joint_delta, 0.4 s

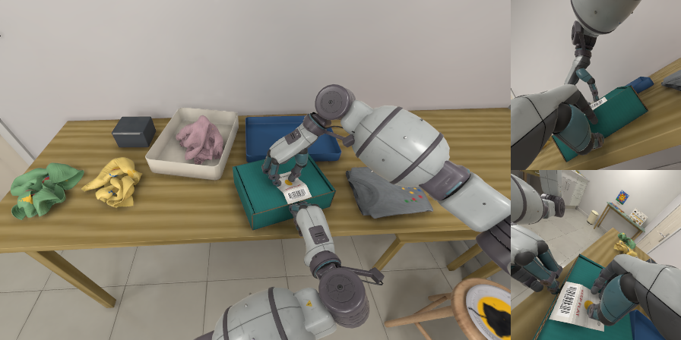R joints 72 40 -48 96 89 -82 -55, 680 -133 901, 2 -1 -100, -11 99 -1, 22, tips 22 37 153, 30 80 155, 5 78 154. L joints 42 6 -71 110 -57 -93 70, 566 -159 848, 63 13 -76, -75 -15 -64, 10, tips 21 -39 153, 22 -85 156, 9 -54 93. Torso joints 473. Base. Head -5 46. Camera 200 -7 1435, 70 -6 -72, -8 -100 0

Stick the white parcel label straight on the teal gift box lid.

R487510499512498503501501t501500500i500499500m500500500 L501501502500502501499498t500500500i500505499m500500500 B500500500 E501500
